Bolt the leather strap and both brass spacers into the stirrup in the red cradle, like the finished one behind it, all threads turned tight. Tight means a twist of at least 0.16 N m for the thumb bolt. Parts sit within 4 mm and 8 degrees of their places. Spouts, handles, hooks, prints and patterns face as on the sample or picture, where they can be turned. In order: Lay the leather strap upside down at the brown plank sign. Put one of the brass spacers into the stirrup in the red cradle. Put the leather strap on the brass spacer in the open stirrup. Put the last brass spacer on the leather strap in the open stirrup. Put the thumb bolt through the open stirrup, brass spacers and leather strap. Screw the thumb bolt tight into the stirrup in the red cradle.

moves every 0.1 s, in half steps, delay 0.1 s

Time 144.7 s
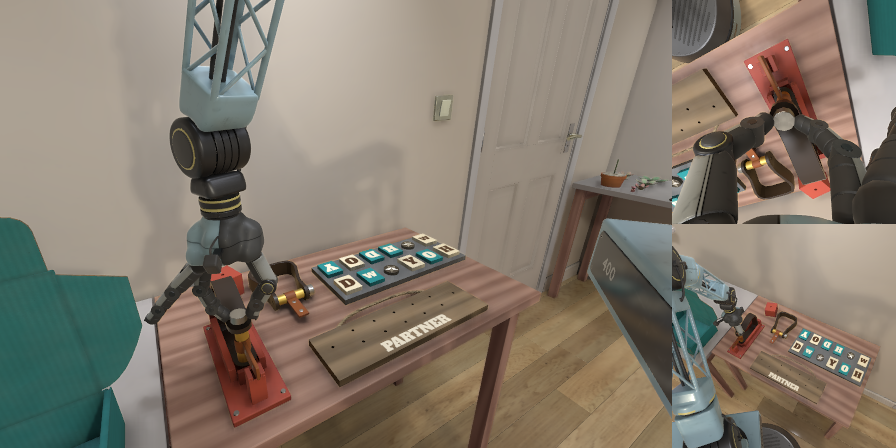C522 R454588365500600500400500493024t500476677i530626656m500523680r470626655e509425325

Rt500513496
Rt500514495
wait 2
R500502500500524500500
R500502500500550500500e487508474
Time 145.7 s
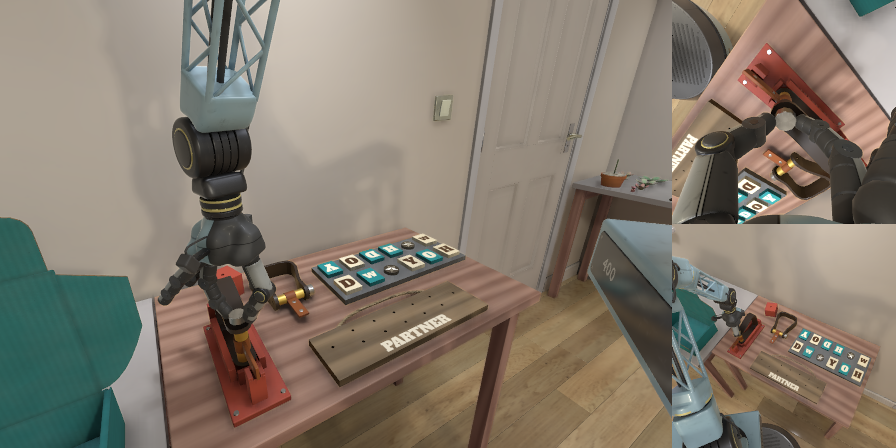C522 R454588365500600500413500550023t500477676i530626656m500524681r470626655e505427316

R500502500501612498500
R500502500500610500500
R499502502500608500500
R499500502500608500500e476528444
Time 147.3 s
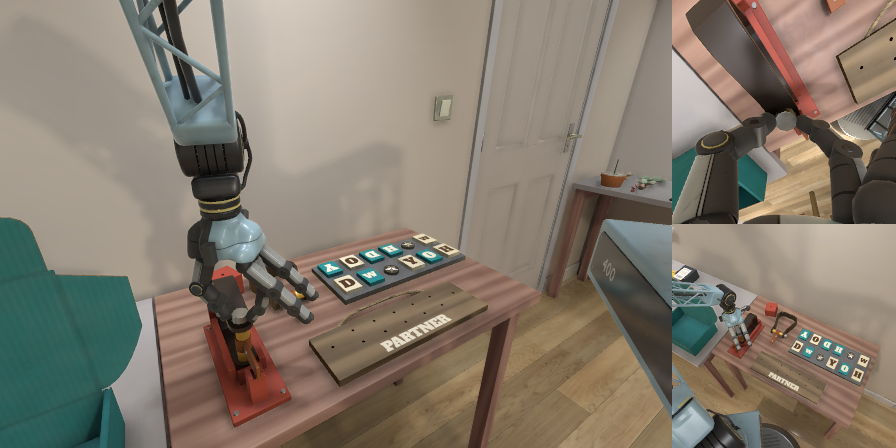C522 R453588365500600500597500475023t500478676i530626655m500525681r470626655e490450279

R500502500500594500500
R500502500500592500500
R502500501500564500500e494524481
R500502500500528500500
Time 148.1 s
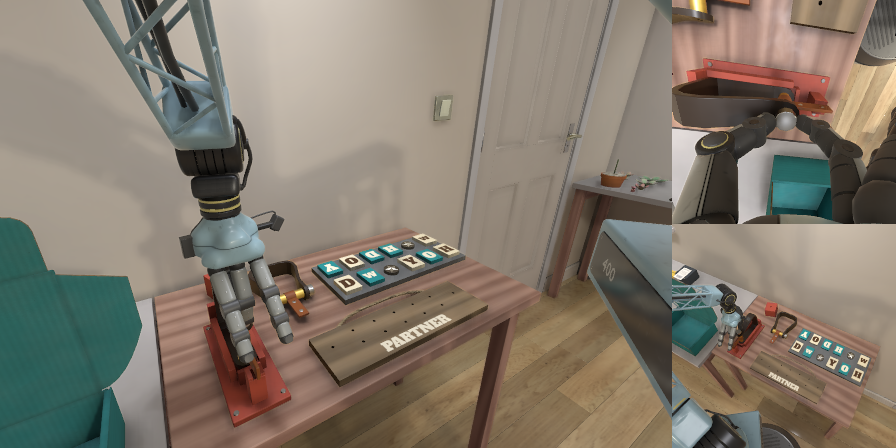C522 R453588365500600500558500419023t500478676i530626655m500525681r470626655e488457274

Rt500499500m500491498
R502500501502498501500t500499500m500498500
R500500500502496501500m500501500
R500500500500492500500
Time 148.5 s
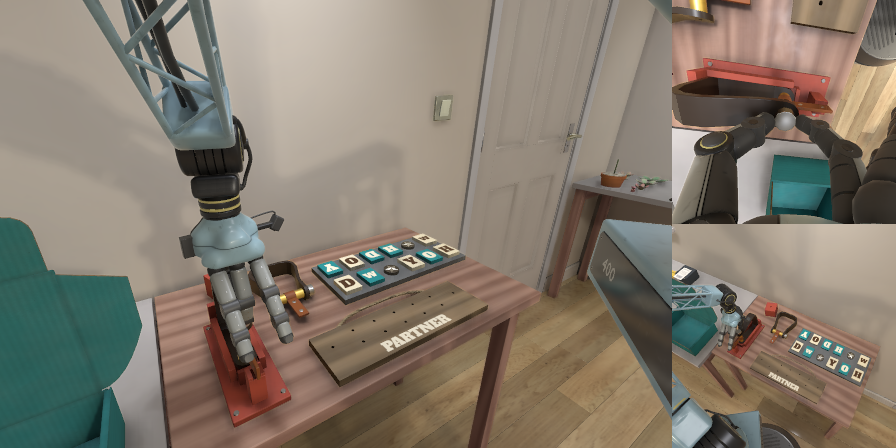C522 R453588365500600500559500419026t500475677i530626655m500524681r470626655e488456274

R500502500500484500500t500501500m500502500
R502500501500478500500t500500499m500502500
R503500500500476500500t500497499m500505499
R500500500500472500500t500493499i500499501m500505498r500499501
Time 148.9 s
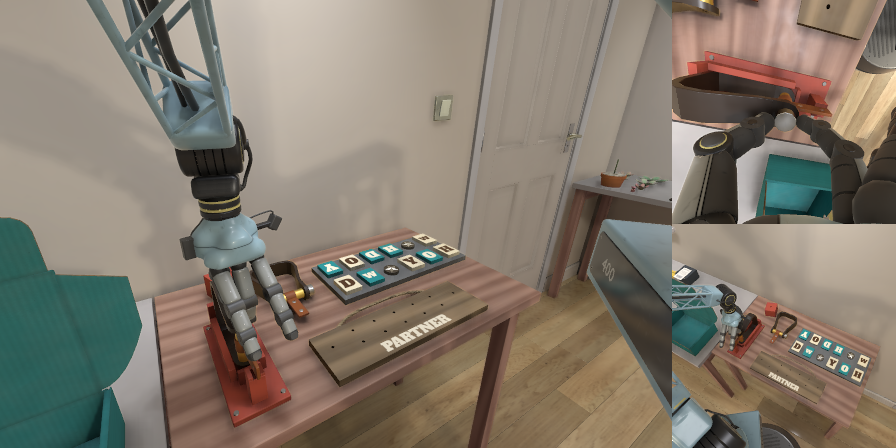C522 R453588365500600500568500427029t500475676i530626655m500527681r470626655e488455275

R500500500500448500500t500489499m500505498e505486511
R500498500500424500500t500492500m500502499
R501500498500410500500t500497500m500500499r500499501
R500500500500406500500t500501500e512466531
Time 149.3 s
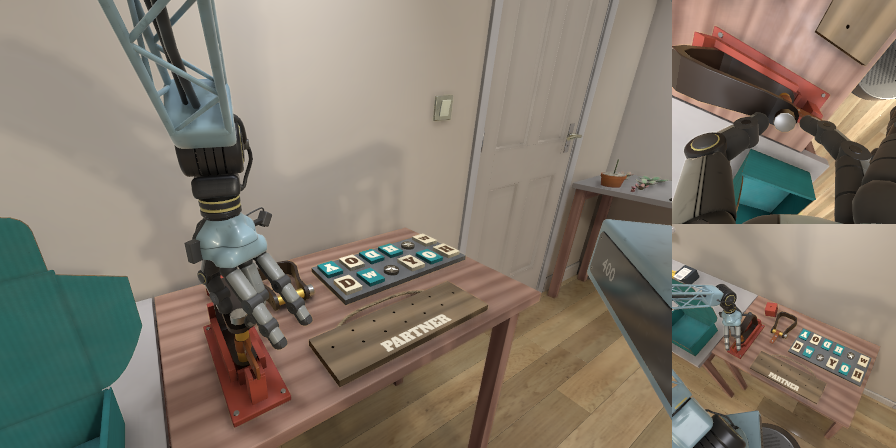C522 R453589364500600500591500459042t500466676i530625656m500531679r470626656e490451279

R501498498500404500500
R501498498500404500500
R502498501500404500500e515466535
R502500501500404500500
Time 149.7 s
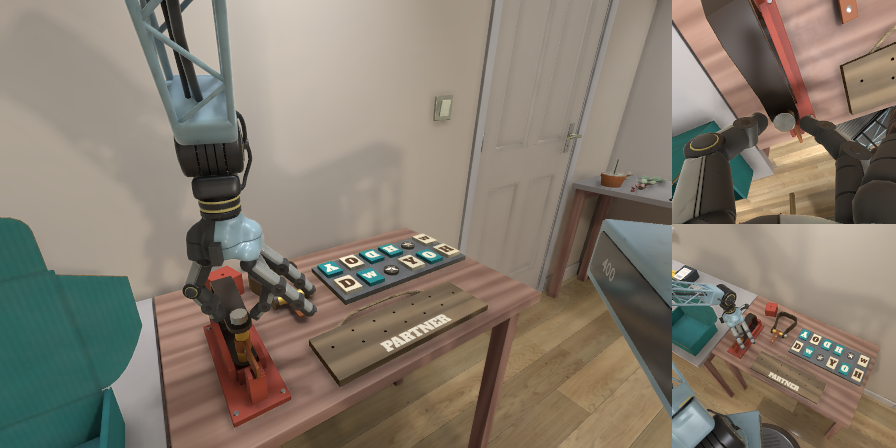C522 R453588364500600500597500525040t500467676i530625656m500530678r470625657e493444286

R500500500500402500500
R500500500500400500500e517468542
R502498501500400500500
R501500498500398500500
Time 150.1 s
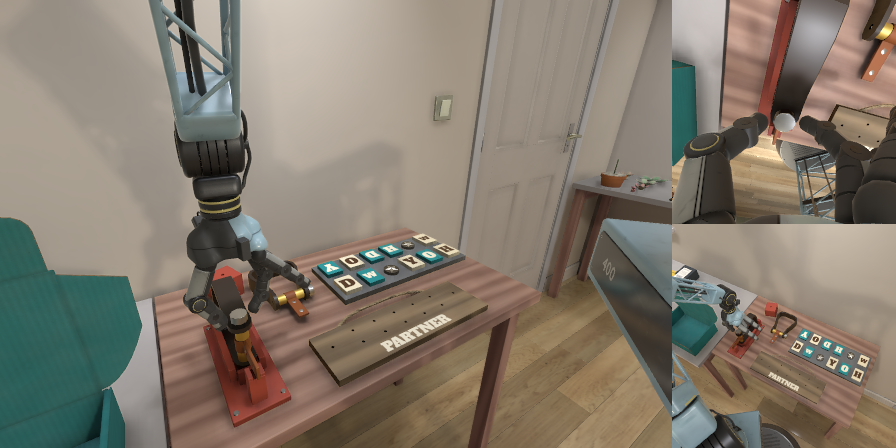C522 R454589364500600500559500581040t500467676i530625656m500530678r470625657e496437294

R502500501499398502500e520472548
R502498501499398502500
R502498501500396500500
R500498500500394500500
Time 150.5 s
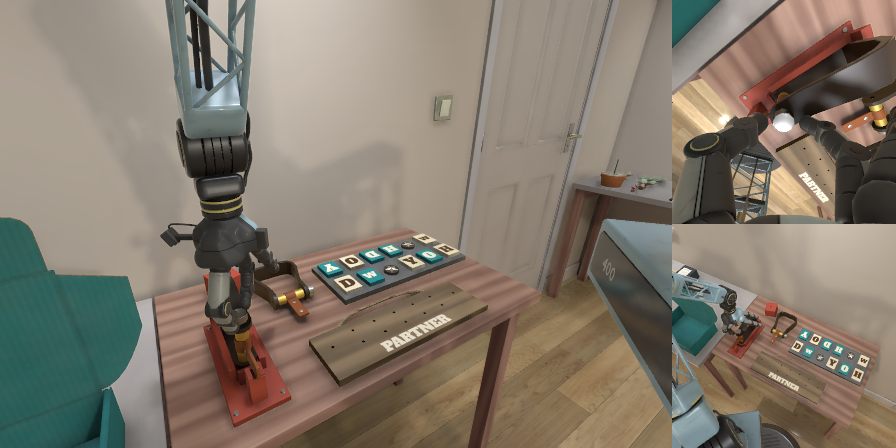C522 R454588364500600500491500600040t500467676i530625656m500530678r470625657e500432304

R502500501500390500500
R499500502500388500500
R499500502500388500500e520484551
R499500502500388500500
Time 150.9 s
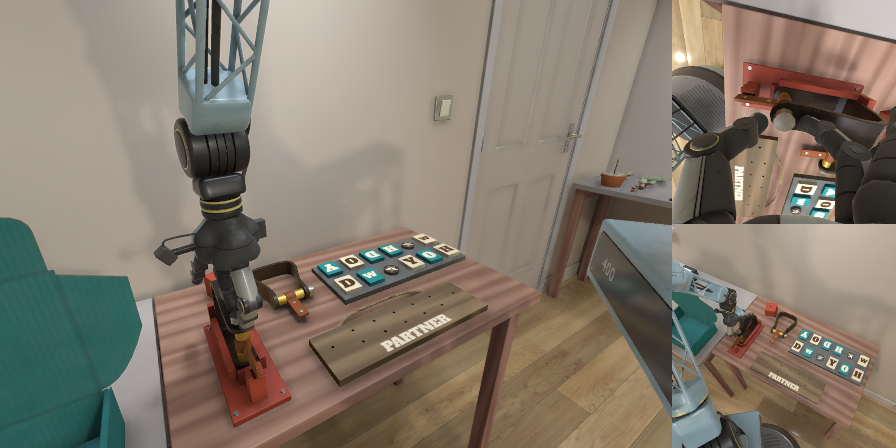C522 R454588365500600500424500565040t500467676i530625656m500530678r470625657e504427315

R500500500500388500500
R500498500500398500500
R500498500500436500500
R500500500
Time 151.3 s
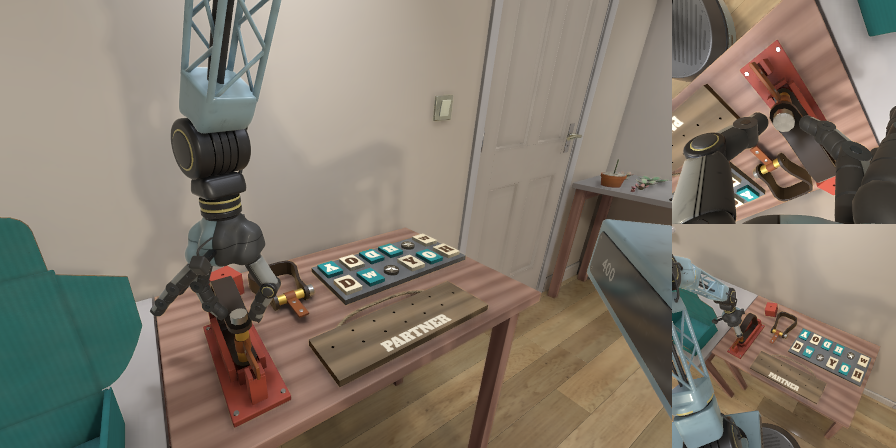C522 R453588365500600500400500497040t500467676i530625656m500530678r470625657e508425324

hold
hold
hold
Rt500502500i500501499m500498500r500501499
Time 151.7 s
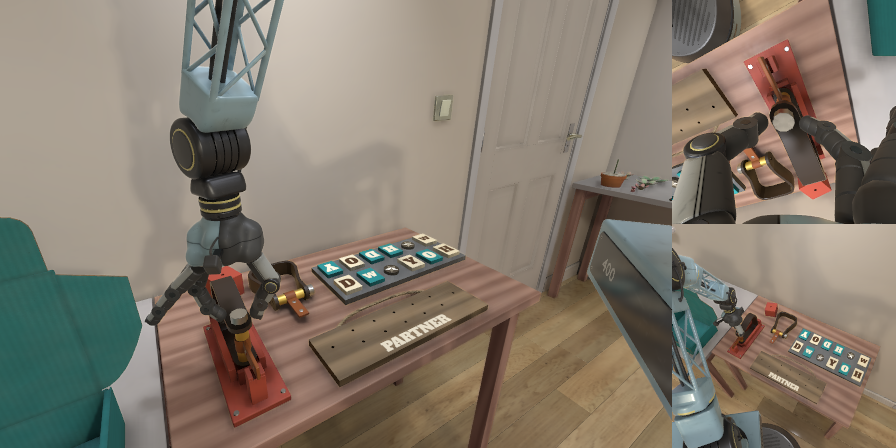C522 R453588365500600500400500493040t500467676i530625656m500530678r470625657e508425325

Rt500510500m500491501
hold
Rm500491500r500501499
Rm500490499
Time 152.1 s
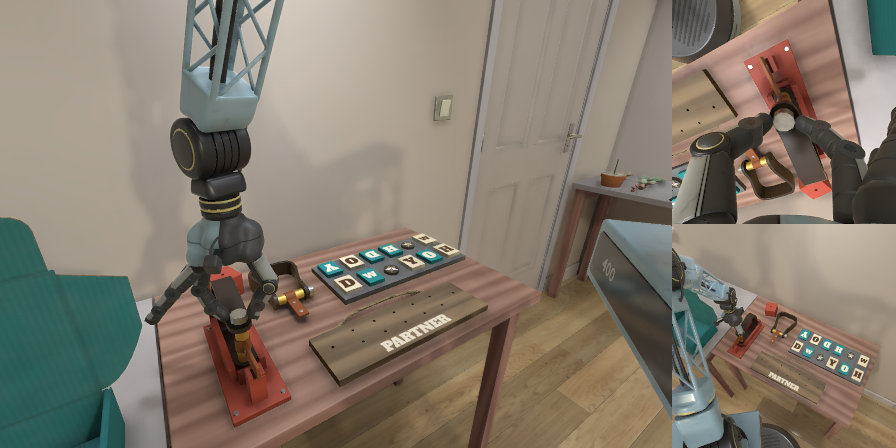C522 R453588365500600500400500494025t500474676i530626656m500523680r470626656e508425325

Rt500506500m500488498
Rt500509499
Rt500511499
Rt500513497
Rt500514496
Rt500515494
hold
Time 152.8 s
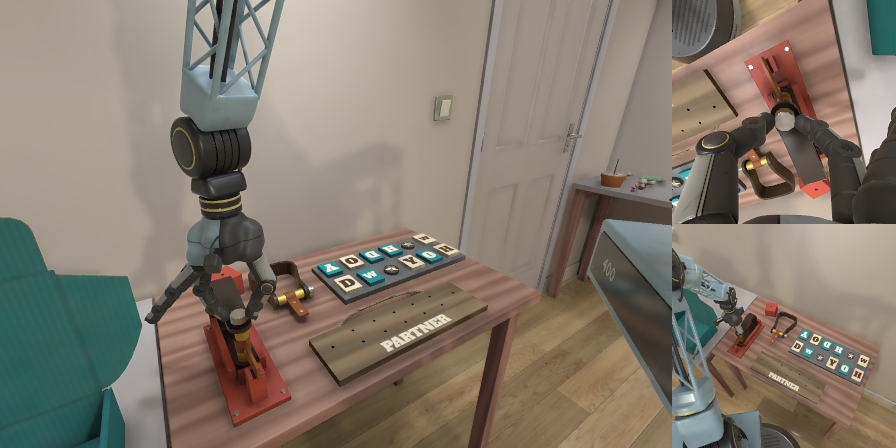C522 R454588365500600500400500494024t500477677i530626656m500524681r470626655e509425324

hold
hold
R499502502500522500500
R499502502500548500500
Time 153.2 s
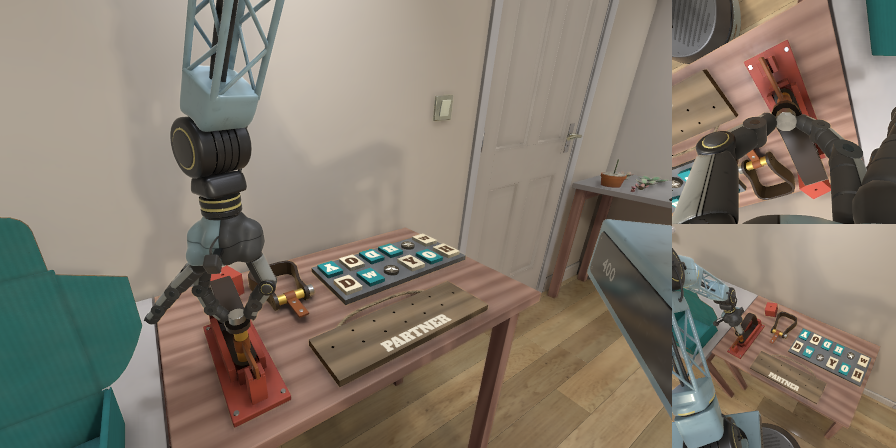C522 R453588364500600500400500494023t500479676i530626656m500525681r470626655e508425324

R500502500500580500500e479512458
R502502501500600500500
R500502503500612500500
R499502502498614499500
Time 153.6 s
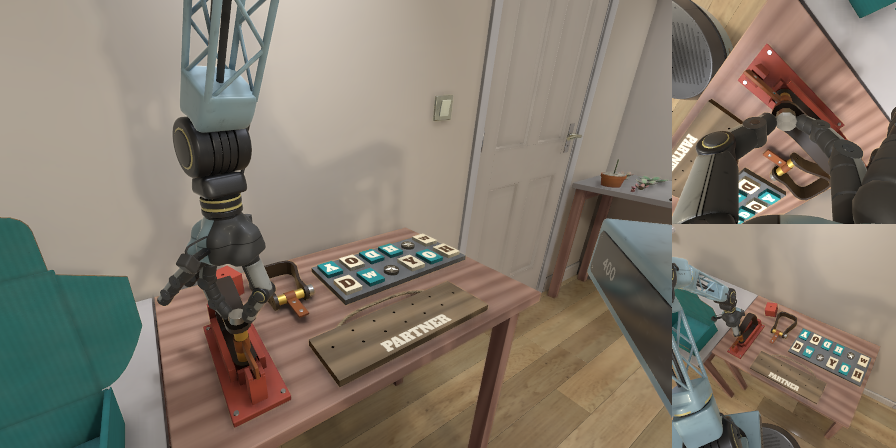C522 R454588364499600500413500549023t500478676i530626655m500525681r470626655e505427315

R499502502498614499500
R499502502501612498500e472526439
R499502502501610498500
R499502502500608500500e476532441
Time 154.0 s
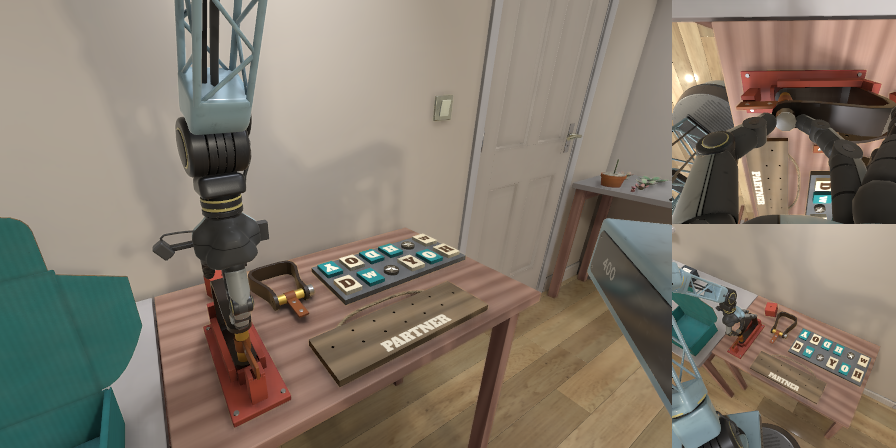C522 R454588364500600500472500596024t500478676i530626655m500525681r470626655e500431304

R498502503500608500500
R499502502500606500500
R499502502500604500500
R499502502500600500500
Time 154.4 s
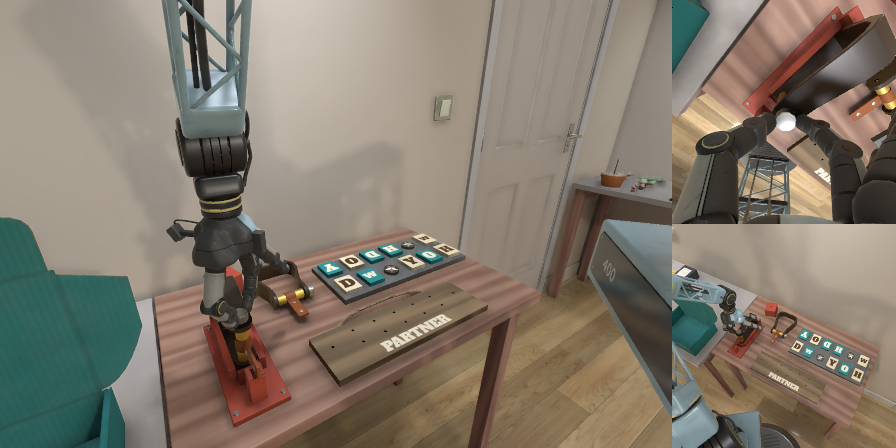C522 R454588364500600500544500590023t500478676i530626655m500525681r470626655e496437294

R499502502500600500500e480534456
R499502502500600500500
R499502502499600502500e481536457
R499502502499598502500
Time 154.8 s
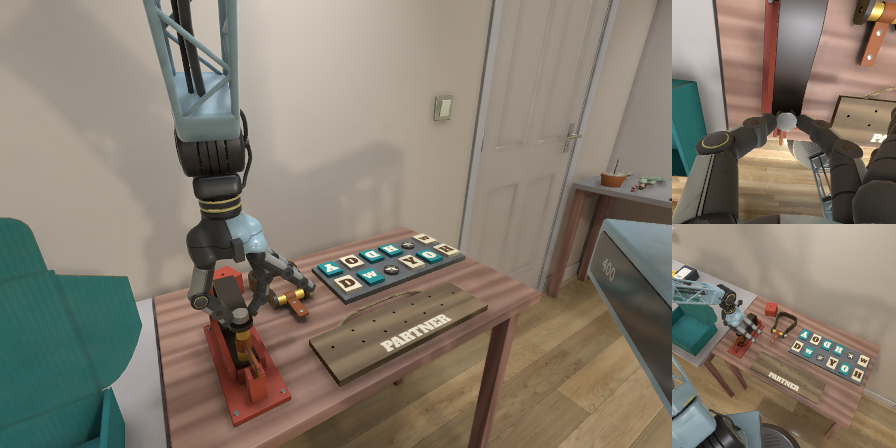C522 R454588364500600500591500541023t500479676i530626655m500525681r470626655e493444285

R500502500500596500500
R498502499500594500500
R498502499500594500500e486536465
R499502502499596502500
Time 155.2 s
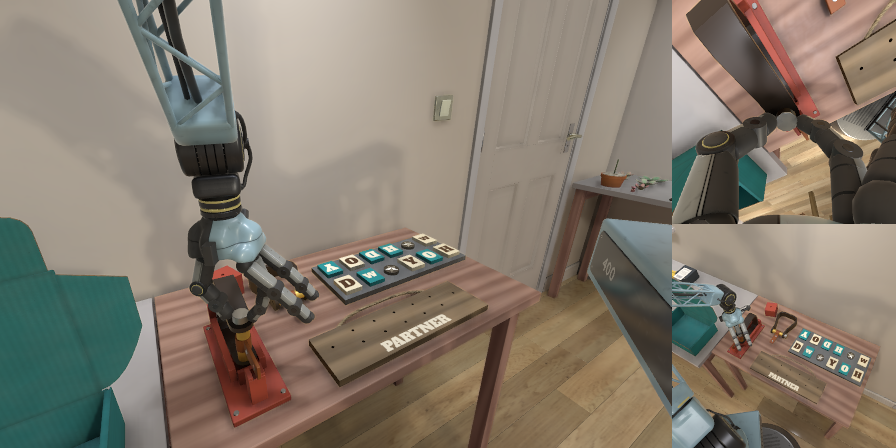C522 R453588364500600500597500477023t500479676i530626655m500526681r470626655e490451279

R499502502500596500500e488538469
R500502503500592500500
R500502500500564500500
R500502500500530503500
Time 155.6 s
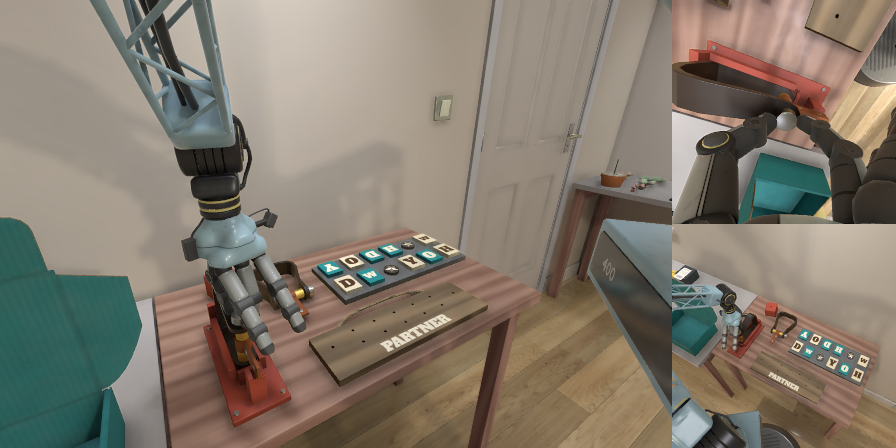C522 R453588365501600500564500423023t500479676i530626655m500525681r470626655e488457274

hold
hold
hold
Rt500499500m500492498
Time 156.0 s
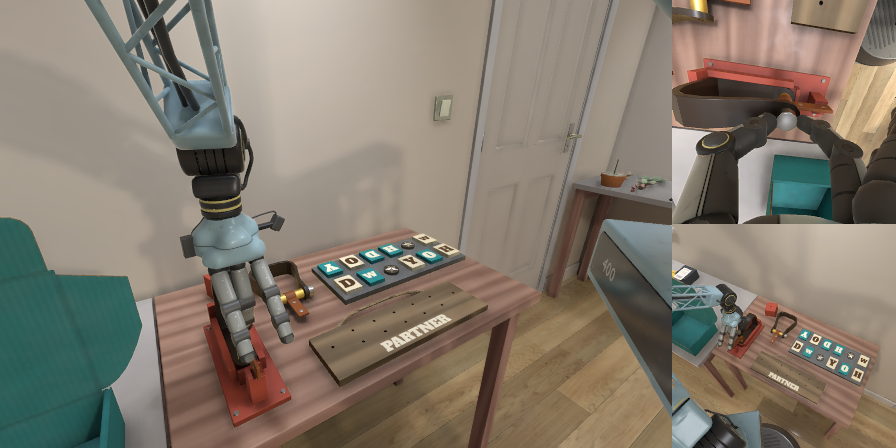C522 R453588365500600500559500419023t500479676i530626655m500525681r470626655e488457274

R500502500500498500500t500499500m500498500
R500502500500496500500m500501500
R500502500500492500500
R501500498500486500500t500501499m500502500e500500497
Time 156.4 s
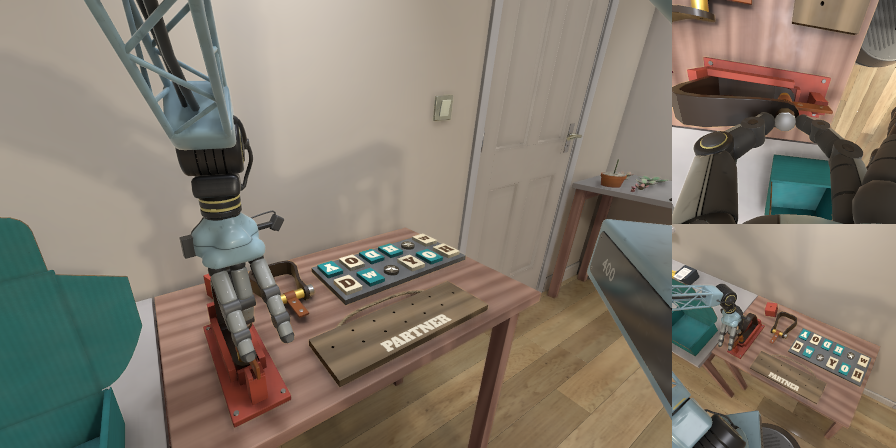C522 R453588365500600500561500421027t500476676i530626655m500526681r470626655e488456274

R501500498500478500500m500502500
R501500498500472500500t500497500m500505500
R500500500500464500500t500493499i500499501m500505498r500499501
R501500498500444500500t500490500m500503498
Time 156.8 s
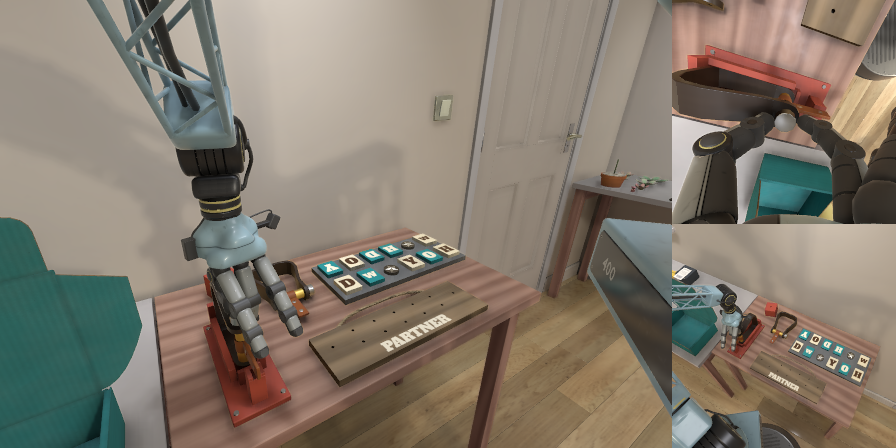C522 R453589364500600500574500433033t500474676i530626656m500530681r470626655e488455275

R501500498502424501500t500493500m500500498e511474520
R503498500502412501500t500498500m500499499r500499501
R502498501500406500500t500501500m500498499
R500498500500404500500e513466534
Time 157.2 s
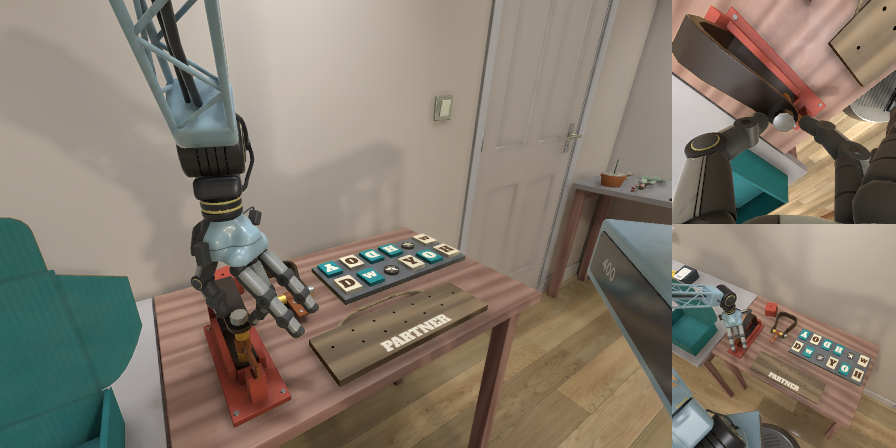C522 R453588364500600500599500485039t500468676i530625656m500530679r470625657e491449280

R502500501500404500500
R501500498500404500500
R501500498500404500500
R502502501500404500500e513470536
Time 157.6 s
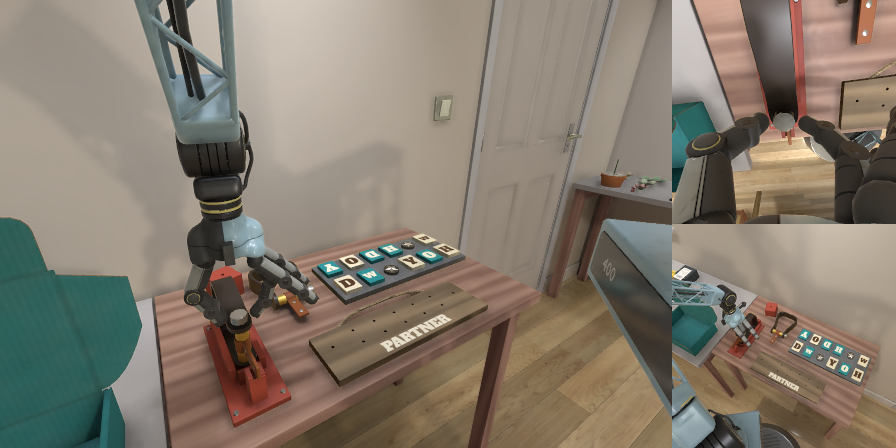C522 R454589364500600500586500550037t500469676i530625656m500529678r470625657e493442288

R502502501500408500500
R501502498500440500500
R500500500500476500500
hold
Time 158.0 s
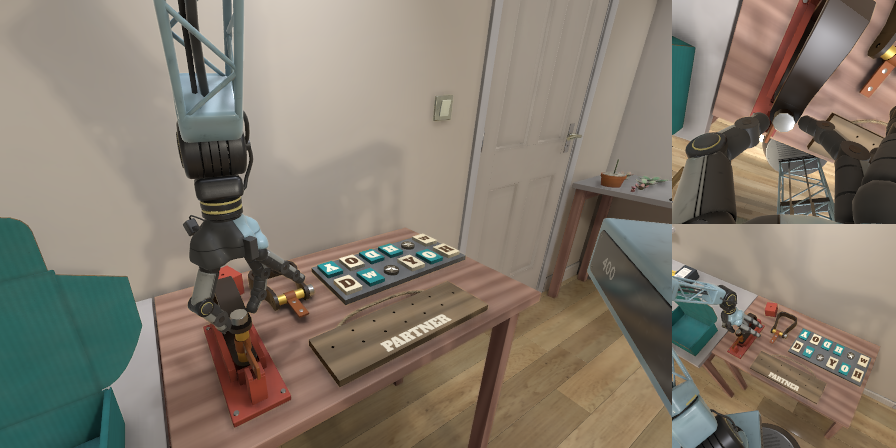C522 R454589364500600500557500582037t500469676i530625656m500529678r470625657e495438293

hold
hold
Rt500504500m500496500
Rt500507500m500493500
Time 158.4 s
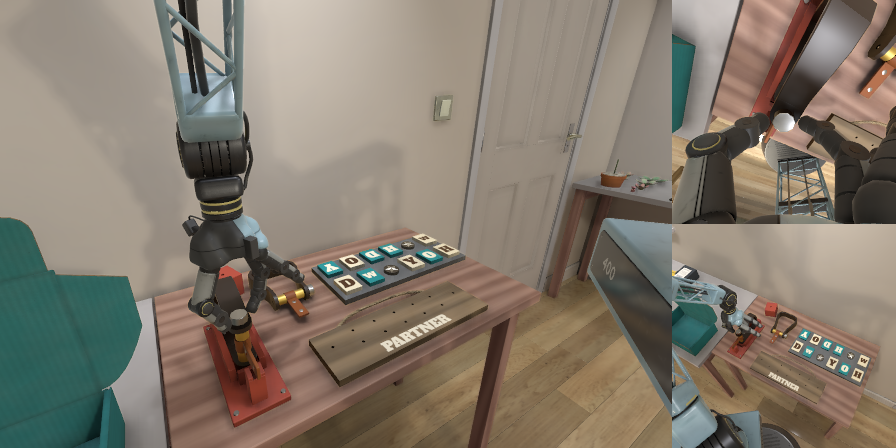C522 R454589364500600500557500582036t500469676i530625656m500528678r470625657e495438293

Rt500510500m500490500
Rt500503499i500499501m500495498
Rt500511496i500495505m500482493r500497503
R500500500500502500500t500521491i500493506m500467484r500494506
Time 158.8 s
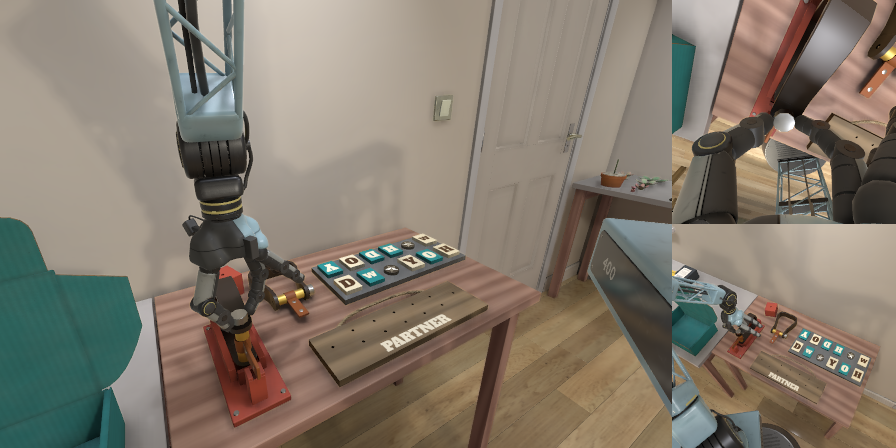C522 R454589364500600500557500582025t500475676i530624657m500523678r470624657e495438293

Rt500527488i500493506m500460479r500492507
R500498500500504500500i500492506r500491507
R500498500500516500500t500527488i500492506m500460479r500490507
R501498498500534500500i500492506r500492506
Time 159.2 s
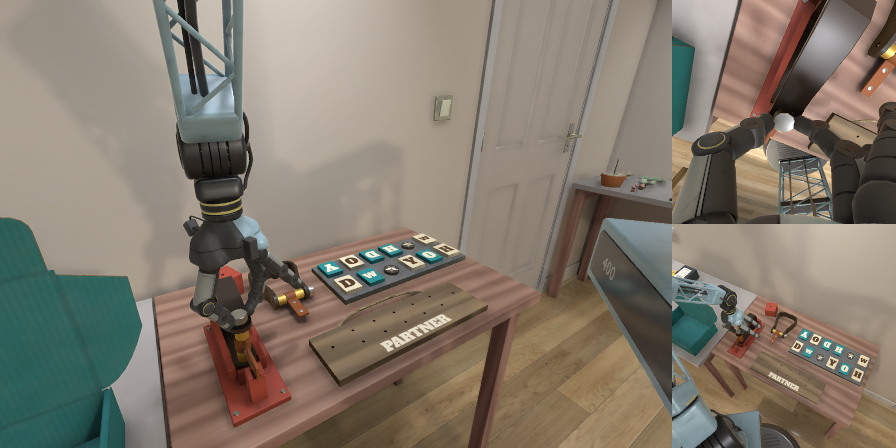C522 R454589364500600500561500579022t500476675i530615665m500522677r470614666e495439292

R501498498500560500500i500492505r500492505
R500498497500582500500i500492505r500492505e487528459
R500500497500580500500i500492505r500496502
R500500497500566500500i500492505r500495502
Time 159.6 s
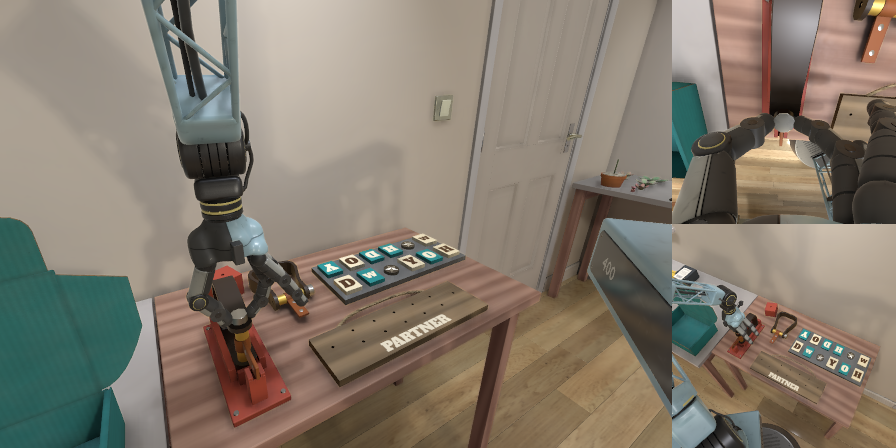C522 R454589364500600500591500542022t500476675i530605671m500522677r470605672e493444286

R502498501500546500500r500495502
R500498500500530500500r500494503
R501498498500514500500r500493503
hold
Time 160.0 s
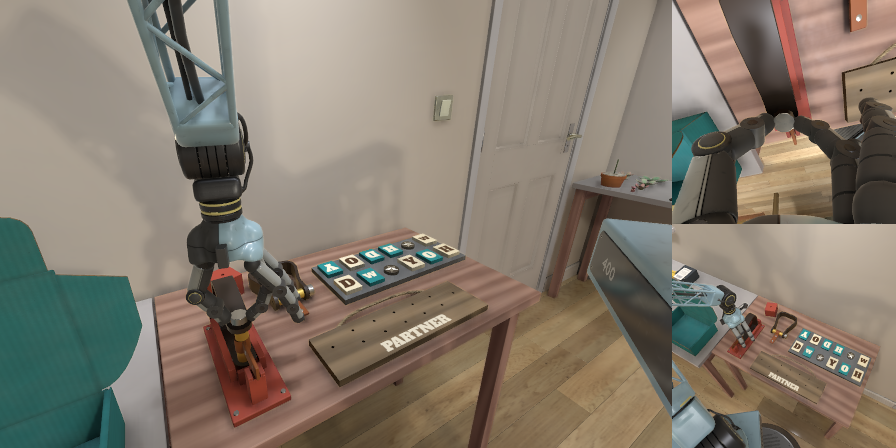C522 R454589364500600500598500520022t500476675i530600675m500522677r470599675e492446284

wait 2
Rt500515495m500476491
Rt500501500m500497500r500501500
Rt500499500m500501500
hold
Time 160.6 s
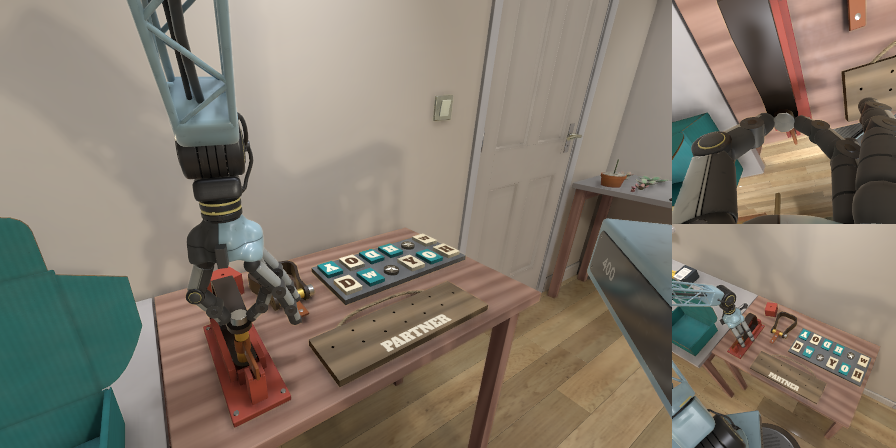C522 R454589364500600500598500520025t500475676i530600675m500523678r470596676e492445284

Rt500500499m500500499
Rt500500499m500500499
R500492500t500496500m500504500
R500480500t500491500i500512492m500510500r500514492
R502460501t500487500i500518488m500512500r500517490e515482486
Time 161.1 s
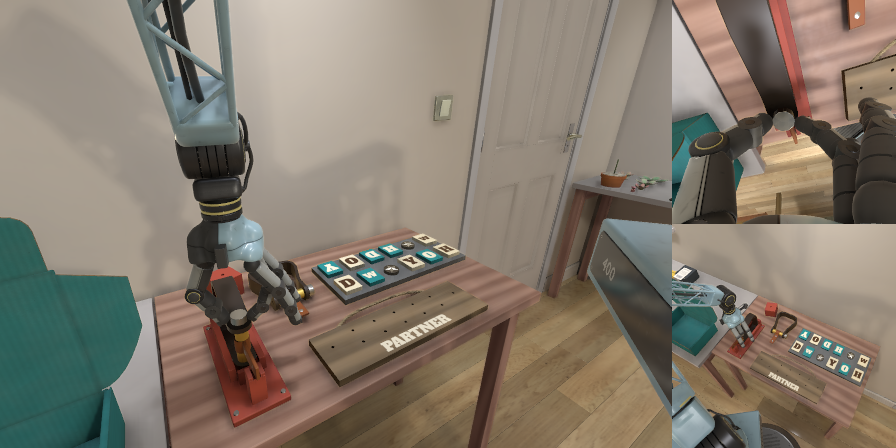C522 R454588363500600500598500519030t500472675i530600675m500525678r470597676e492444283

R506444499t500487500i500519487m500513500r500516490
R517432493t500487500i500515489m500512500r500515489
R531422488t500489500i500509493m500510500r500512491
R544418482i500505495
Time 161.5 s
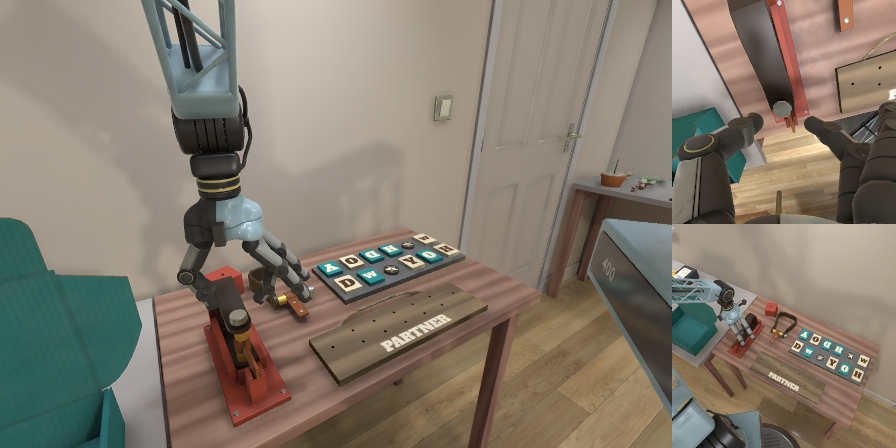C522 R456577363500600500598500519059t500458675i530621661m500540678r470616663e499436280

R547418479r500506496e561440470
R544428480i500501499e557450472
R536442484i500505496e548460478
R527460490i500505496e534472487
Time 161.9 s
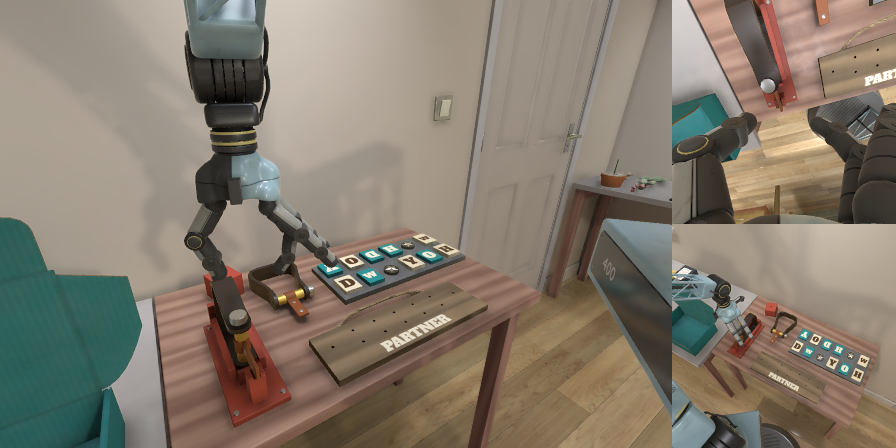C522 R465561359499600500598501519069t500452675i530621661m500545678r470624657e511425275

R515474496
R507490497
hold
hold
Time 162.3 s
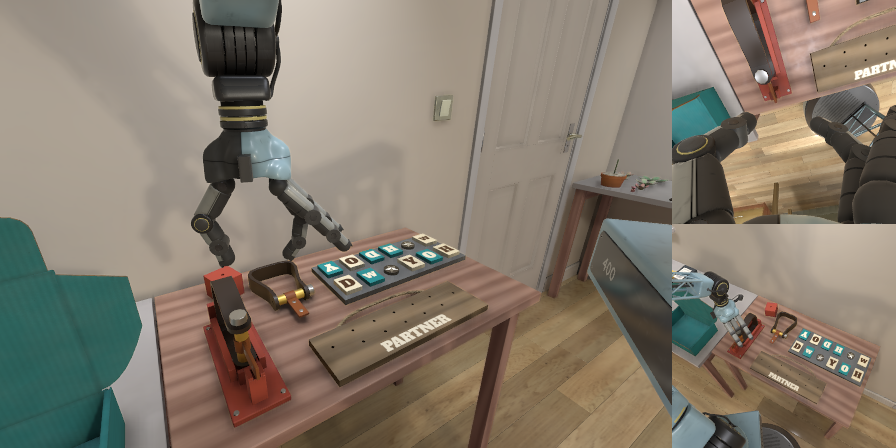C522 R468557358500600500598500519069t500452675i530624658m500545678r470624657e514423274

hold
hold
hold
hold
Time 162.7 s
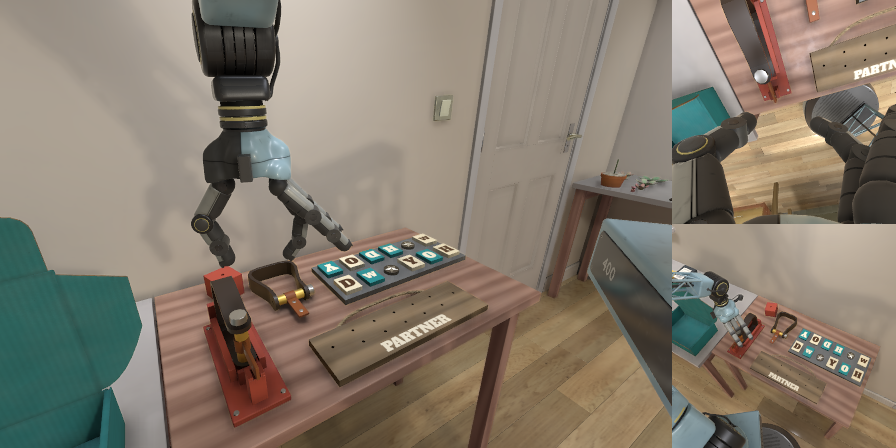C522 R468557358500600500598500519069t500452675i530623658m500545678r470624657e514423274

hold
hold
hold
hold
